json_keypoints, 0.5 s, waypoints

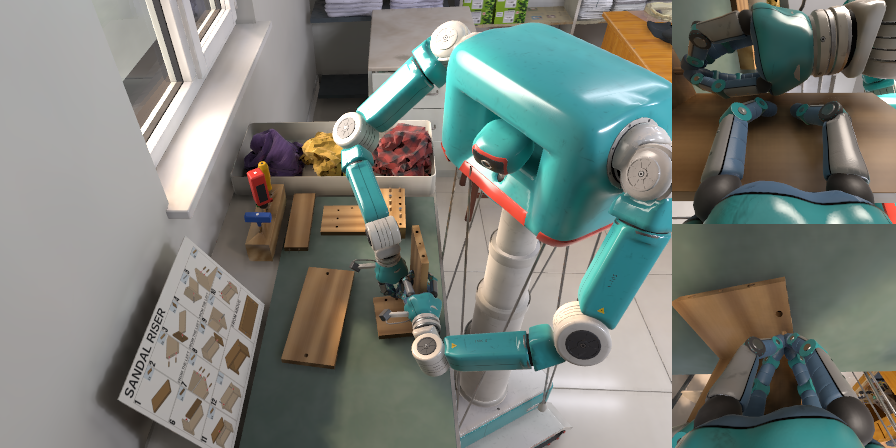R 313 -64 54, -13 8 -99, -97 -23 11, 0, tips 0 -5 123, 5 0 125, 0 6 124, -6 0 124. L 286 -8 153, -42 -91 -1, 63 -30 71, 19, tips 0 19 122, 20 0 123, 0 -14 122, -13 0 122. Base. Camera 755 663 1090, -27 -68 -68, -90 43 -7
{"right": {"points": [328.3, -73.7, 173.1, 322.7, -62.0, 53.4, 303.4, -66.6, 55.5], "thumb": [0.0, -4.7, 123.1], "index": [5.2, 0.0, 124.7], "middle": [0.0, 6.1, 124.0], "ring": [-6.3, 0.0, 123.6]}, "left": {"points": [337.1, 100.9, 154.1, 298.5, -13.7, 166.6, 274.0, -1.9, 139.0], "thumb": [0.0, 18.6, 121.7], "index": [19.7, 0.0, 122.5], "middle": [0.0, -13.5, 121.9], "ring": [-13.3, 0.0, 121.9]}, "base": [0.0, 0.0, 0.000]}

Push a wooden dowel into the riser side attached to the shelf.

{"right": {"points": [328.3, -72.3, 191.8, 321.9, -61.4, 72.1, 302.6, -66.0, 74.3], "thumb": [0.0, 1.5, 119.9], "index": [-7.1, 0.0, 117.2], "middle": [0.0, -5.4, 118.2], "ring": [4.8, 0.0, 118.1]}, "left": {"points": [337.0, 101.3, 152.1, 293.6, -11.0, 158.1, 278.6, -3.6, 141.3], "thumb": [1.0, -7.4, 104.7], "index": [-22.4, -2.0, 81.5], "middle": [4.0, 26.5, 80.9], "ring": [22.7, -3.0, 87.0]}}
